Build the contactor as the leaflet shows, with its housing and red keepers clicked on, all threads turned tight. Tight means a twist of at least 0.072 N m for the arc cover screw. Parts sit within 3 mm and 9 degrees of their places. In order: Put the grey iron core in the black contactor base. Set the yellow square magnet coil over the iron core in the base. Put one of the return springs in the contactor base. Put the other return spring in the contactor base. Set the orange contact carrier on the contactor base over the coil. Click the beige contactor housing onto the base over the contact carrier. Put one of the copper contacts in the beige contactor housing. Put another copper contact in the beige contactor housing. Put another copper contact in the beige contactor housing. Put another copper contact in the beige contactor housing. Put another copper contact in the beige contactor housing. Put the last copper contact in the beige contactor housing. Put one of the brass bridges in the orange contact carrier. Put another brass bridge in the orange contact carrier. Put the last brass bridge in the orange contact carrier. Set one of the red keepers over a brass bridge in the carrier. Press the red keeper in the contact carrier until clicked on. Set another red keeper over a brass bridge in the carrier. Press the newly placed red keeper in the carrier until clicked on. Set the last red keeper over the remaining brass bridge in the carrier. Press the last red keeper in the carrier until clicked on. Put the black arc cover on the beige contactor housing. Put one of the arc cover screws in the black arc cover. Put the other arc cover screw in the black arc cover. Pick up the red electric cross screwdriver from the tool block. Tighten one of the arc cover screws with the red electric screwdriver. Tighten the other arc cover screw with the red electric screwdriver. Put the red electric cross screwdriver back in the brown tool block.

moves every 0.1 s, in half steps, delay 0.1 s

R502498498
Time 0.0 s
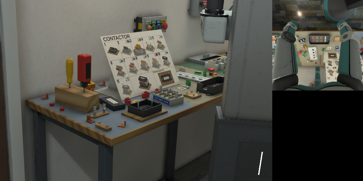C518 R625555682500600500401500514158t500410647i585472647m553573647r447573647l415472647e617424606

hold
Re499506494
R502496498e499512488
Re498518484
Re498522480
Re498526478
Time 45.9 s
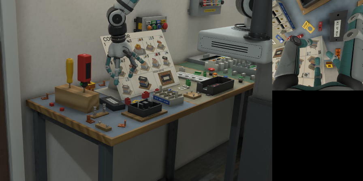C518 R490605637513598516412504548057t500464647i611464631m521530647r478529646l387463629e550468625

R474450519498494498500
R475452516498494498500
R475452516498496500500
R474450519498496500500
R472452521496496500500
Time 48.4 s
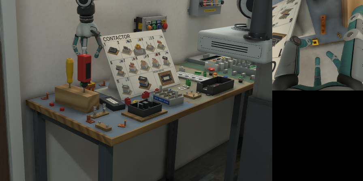C518 R451593663505599515408499539057t500464647i611464631m521530647r479529646l387463629e540485638

R497554512512502499500
R499552514508502499500
R502552516506504499500
R506552520502506498500
R510550521500506498500
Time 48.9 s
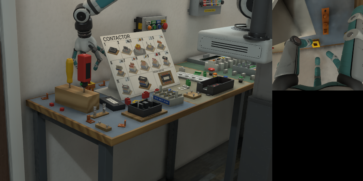C518 R451609667508597523409497542057t500464647i611464631m521530647r479529646l387463629e535497638

R512550523496508498500
R514548523494508499500
R514546523494508497500
R514540519494506497500
R511524511496504498500
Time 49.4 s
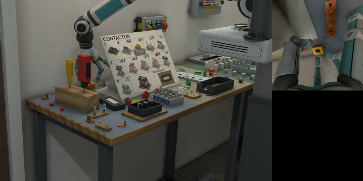C518 R453622673512598518413502548057t500464647i611464631m521530647r479529646l387463629e532508642

hold
R502496500
hold
hold
R502514502
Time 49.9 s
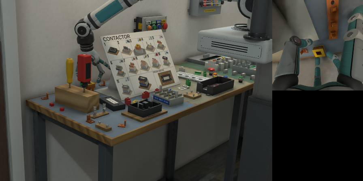C518 R454624674513598516413503549057t500464647i611464631m521530647r479529646l387463629e532511644

R500528502
R500530502
R500518500
R504512500
R504510498
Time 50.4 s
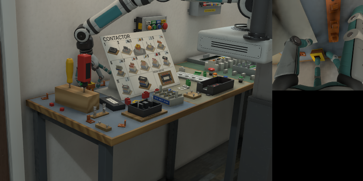C518 R453630674513598516413503549057t500464647i611464631m521530647r479529646l387463629e531517644

R510508495
R515502489
R517498486r500502501
R517496486
R519498486r501498500
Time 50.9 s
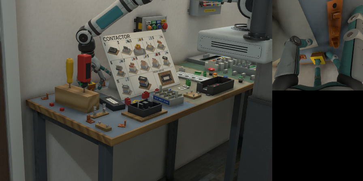C518 R456632672512598516413503549058t500464647i611464631m521530647r478532647l387463629e531515643

R519498486r502497500
Rr502496499
Rr502496499
R500486502r501496499
R498474504r501497499
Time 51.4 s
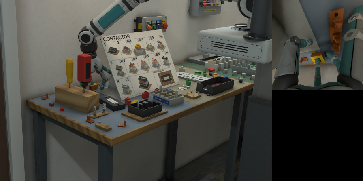C518 R458632670513598516413503549057t500464647i611464631m521530647r479530647l387463629e532511642

R498462504
R500460502r500501500
R502474502
hold
R504498500
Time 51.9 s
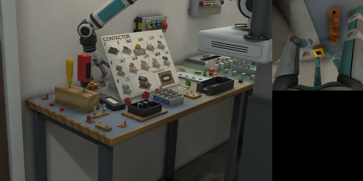C518 R457624670512598516413503549056t500464647i611464631m521530647r480528646l387463629e533506642

hold
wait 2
R495476494t500501500m499499499
R491452489t500507498i500500499m496494498r503496499l502501502
R489440485500502502500t500501500i502499498m499498500r500499500l499500500
R489442485t500504499i502499498m498497499r502497499l500500501
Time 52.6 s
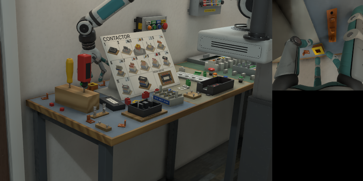C518 R456620669512598516413503549053t500466646i611464631m520528646r480528646l388463629e533504641

R487442485t500498501i504499496m501501501r499501501l500500499
R489442487t500499501i502500498
R491440489500502502500l499500499
R491440491498504502500l499500500
R493440493498504502500
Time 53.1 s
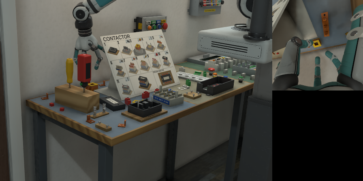C518 R452605665511598516414502551052t500466647i613464629m520527647r480527647l388464629e535496639

R496440496498504504500
R500438500498506504500
R502438504498506504500
R503438508498506504500
R505440512499508506500
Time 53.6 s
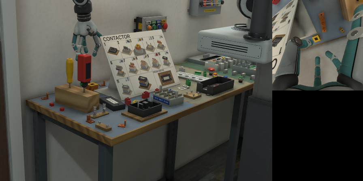C518 R451589665509599514416500554052t500466647i613464629m520527647r480528647l387464629e538488638

R508442515499510506500
R512442517497510506500
R514440517497510508500
R517442514497510508500
R529446507497512506500
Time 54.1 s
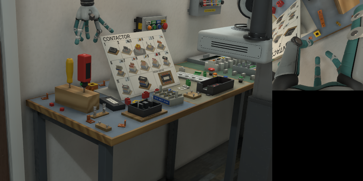C518 R452573669504599512421496561052t500466647i613464629m520527647r480528647l387464629e544478640

R538454498497512506500
R545470484499508506500
R547486471498506504500
R547500465
R545510464
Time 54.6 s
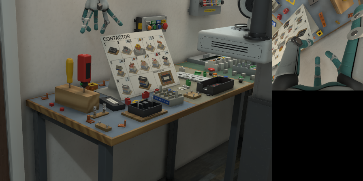C518 R461564666499600509427493568052t500466647i613464629m520527647r480528647l387464629e555464639

R544516462
R544518462
R544518462
R544518462
R543516462
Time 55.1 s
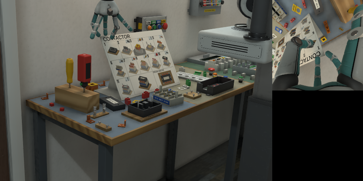C518 R473569656499600509428493569052t500466647i613464629m520527647r480528647l387464629e562457634

R543518462
R544524462
R546530459
R546540457
R544550460
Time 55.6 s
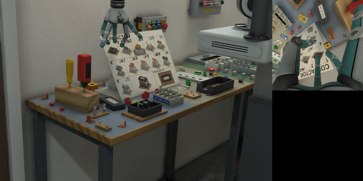C518 R484575645499600509428493569052t500466647i613464629m520527647r480528647l387464629e567453630

R541566464
R535580470
R524596480
R515604489
R508592495
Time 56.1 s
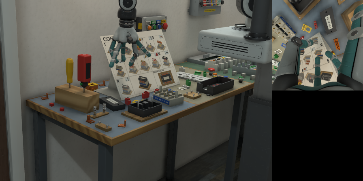C518 R493595637499600509428493569052t500466647i613464629m520527647r480528647l387464629e561457627

R504568500
R504536500
hold
R504498500
hold
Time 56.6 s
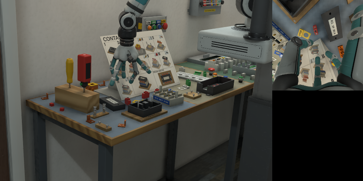C518 R494611636499600509428493569052t500466647i613464629m520527647r480528647l387464629e553465627

B500501500
B504509500
B510523500
B515536500
B517541501
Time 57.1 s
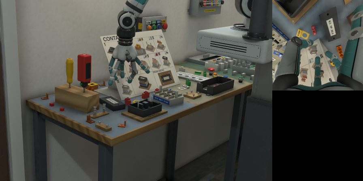C518 R491610635498600509428493569052t500466647i613464629m520527647r480528647l387464629e549465625

B516538501
B511527500
hold
hold
hold
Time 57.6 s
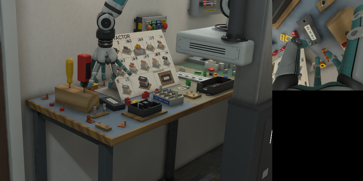C518 R473611627499600509427493568052t500466647i613464629m520527647r480528647l387464629e533464619

hold
hold
hold
hold
hold
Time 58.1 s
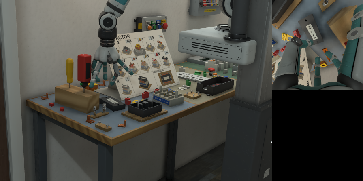C518 R474611627499600509427493569052t500466647i613464629m520527647r480528647l387464629e533465619

R504492500
R502466500
R502434500
R502402500
R502384502
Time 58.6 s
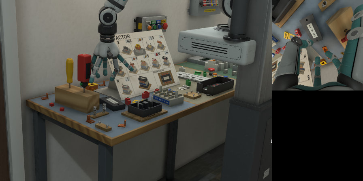C518 R474604627499600509428493569052t500466647i613464629m520527647r480528647l387464629e537461618

R498378502
R486386503
R449422513
R414462522
R392500529
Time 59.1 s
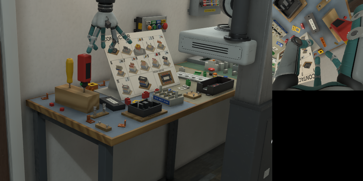C518 R469575628498600509427493568052t500466647i613464629m520527647r480528647l387464629e550450618

R386520529
R390528531
R399532536
R429546553
R465562572
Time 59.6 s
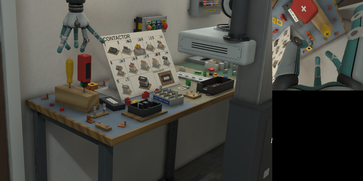C518 R439580636500600509427494569052t500466647i613464629m520527647r480528647l387464629e529469622

R508568584
R540568585
R556568583
R558568583500500502500
R554568583
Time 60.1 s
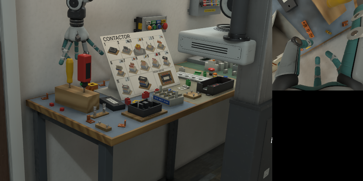C518 R441598657499600509428494569052t500466647i613464629m520527647r480528647l387464629e524478632

R552564579
R545552566
R535536547
R520518524
hold
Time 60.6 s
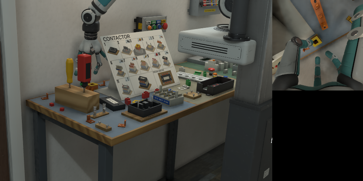C518 R453614676499600508428493569052t500466647i613464629m520527647r480528647l387464629e525483643

hold
R502498500
hold
hold
hold
R502518502
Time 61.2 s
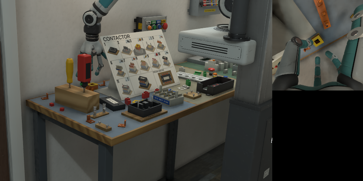C518 R454615677499600509428493569052t500466647i613464629m520527647r480528647l387464629e525484644

R502540504
R503558506
R501562506500498500500
R501554506
R502538504
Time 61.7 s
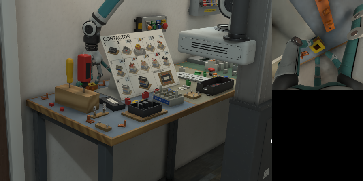C518 R453628679499600509427494568052t500466647i613464629m520527647r480528647l387464629e522492646

R502518502
hold
hold
hold
Rt500504500m497497500r503497500
Rt500506500m497496500r503495500
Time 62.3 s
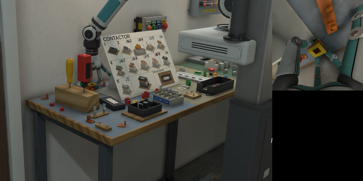C518 R453632679499600509427493568052t500466647i613464629m520527647r480528647l387464629e520496647

Rt500506500m497496500r503495500
Rt500501500m497495500r503495500
Rt500504499i499500501m498497499r502497499
Rt500510495i496501504m495493496r505493496l502500502
Rt500517492i494502505m493490494r507489494l505501505
Rt500518491i494502505m493489493r508488493l507502506
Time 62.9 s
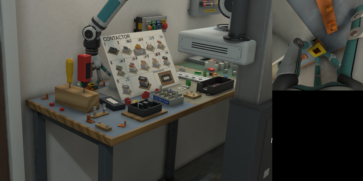C518 R453632679499600509427493568041t500471647i612464630m516523647r484523647l388464630e520496647

Ri494502505m494488494r506488494l508503506
Ri494502505m495488495l506502505
Ri494502505r505489495l503501502
Ri494502504m496488495l501500501
hold
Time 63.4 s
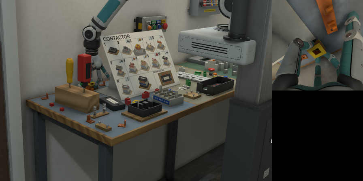C518 R453632679499600509427493568038t500472646i603467638m514522646r486522646l400467640e520496647

R504494500i496501502r504488495
R504488500i495501503m496488495
R499478494500502500500i494502503
R495470486498504500500
R488462477498504500500
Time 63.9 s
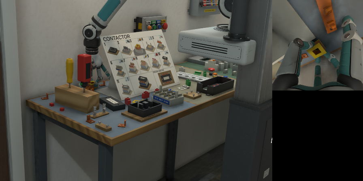C518 R453630679499600509427493568038t500472646i595469643m515522646r485522646l400467640e521494646

R483456469498506500500i496501502m497488495r503488495
R483454466498508500500
R483454466498508500500
R483456466498508500500
R482456464498508500500
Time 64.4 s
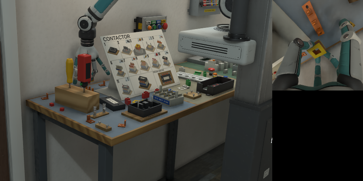C518 R448619671499600507432494573038t500472646i589471645m515522646r485522646l400467640e521489641

R482458460498508500500m498487495r502487495
R484458459498508500500
R484458459498510500500
R486460459498510500500
R486460457498508500500
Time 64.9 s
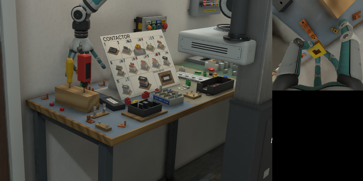C518 R443608660500600506438496578038t500472646i589471645m515522646r485521646l400467640e522484635

R490460457496508500500
R494458456496508500500
R498456458498508500500
R504458457498506498500
R510458459498504498500m499486495r501487495
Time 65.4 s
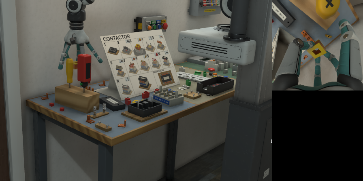C518 R440598648500600503444497583038t500472646i589471645m515522646r485521646l400467640e524478630

R516460460498504498500
R522460460
R530466459500500498500
R539470462500498498500
R543474462
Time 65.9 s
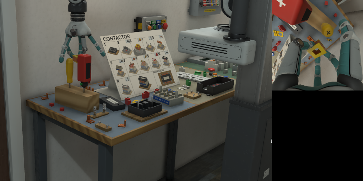C518 R445588637502600502446499584038t500472646i589471645m516521646r485521646l400467640e529470624

R543476464500498496500
R545480464
R547484463
R547490463500500498500
R546498461500502496500m500486495r500487495
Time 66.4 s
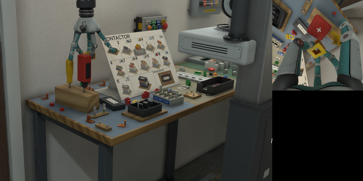C518 R456583627504600502445500584038t500472646i589471645m516521646r485521646l400467640e537461619

R546508461500504496500
R545514464502506496500
R543518466502508498500
R541522464502510498500
R541524464502514498500
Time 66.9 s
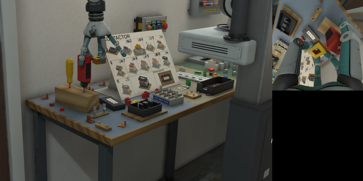C518 R467586617507600503449501586038t500472646i589471645m516521646r485521645l400467640e541457615

R537526462502516498500
R535528462500518498500t500518491r499487496
R532530461500522500500
R528532459502526500500
R526534457502528500500
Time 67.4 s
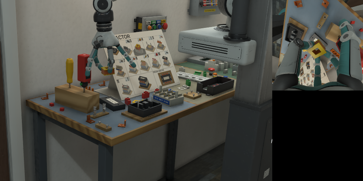C518 R477595605509600503466500594038t500472646i589471645m516521646r485521646l400467640e541458609

R522534458502530502500
R520534460502532502500
R518536460502534502500
R514538460502534504500
R512540461502534504500
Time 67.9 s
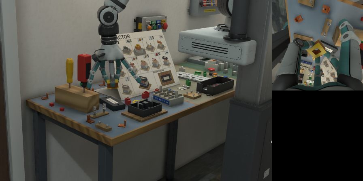C518 R482604595509600503492497600038t500472646i589471645m516521646r485521646l400467640e538461604

R508540463500534502500
R507542465500536502500
R503544468500536504500
R501548468500534504500
R499548470500534504500
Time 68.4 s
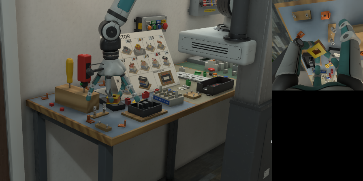C518 R483616585507600502525496597038t500472646i589471645m516521646r485521646l400467640e532468598

R497546472500534504500
R496544476500532504500m500487496r498487496
R496532482498524504500
R501514492
R502500498
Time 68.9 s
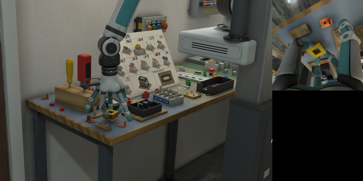C518 R482629578505600501552496586038t500472646i589471645m516521646r484521646l400467640e527477593

R502496500500500500500
hold
hold
R502504502500500502500
R502510502
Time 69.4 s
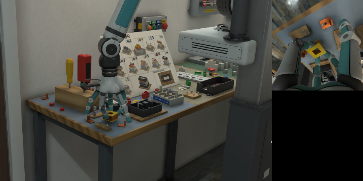C518 R482629578505600501553497585038t500472646i589471645m516521646r484521646l400467640e527477593

R502512500502500500500
R502510500502500500500
hold
R504500500
hold
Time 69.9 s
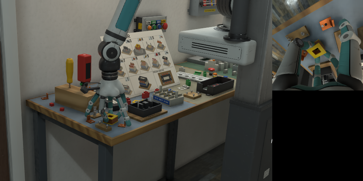C518 R482632578504600502553496585038t500472646i589471645m516521646r484521646l400467640e525479592

hold
Rt500514494m501490497r499490497
Rt500505498m500496499r500497499
Rt500499500m500501500r499500500
Rr499500500
Rm501500500r499500500
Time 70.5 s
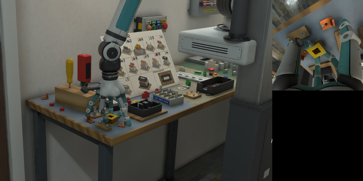C518 R482632578504600502553496585041t500470647i589471645m515522646r484522646l400467640e525479592

Rt500500499m502500500r499501500
Rt500497500m503502500r498502500
Rt500493500i508497496m506506500r494507500l496499497
Ri513496492m506507500r495507500l493498495
Rt500497500i518494488m503505500r497505500l493498495
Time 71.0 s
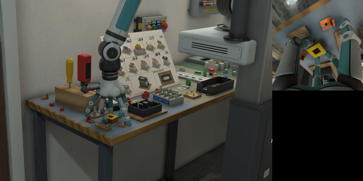C518 R482632578504600502553496585052t500465647i593470643m520526646r480526646l398467639e525479592

Ri513496491m501502500r499502500l494498495
Ri510497492l495498496
Ri506498495l495498495
Rl496499496
R502496502i502499498
